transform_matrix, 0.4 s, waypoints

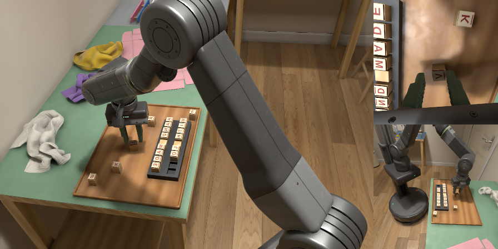R 619 105 858, 0 0 -100, 54 84 0, 32. Base. Camera -50 338 1552, 61 -39 -69, -58 -82 -5
matrix: -0.839 0.544 -0.003 0.619 0.544 0.839 -0.003 0.105 0.001 -0.004 -1.000 0.858; gripper: 0.032
base: 0.000 0.000 0.000

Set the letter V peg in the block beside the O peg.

matrix: -0.838 0.546 0.001 0.624 0.546 0.838 -0.001 0.108 -0.001 0.000 -1.000 0.856
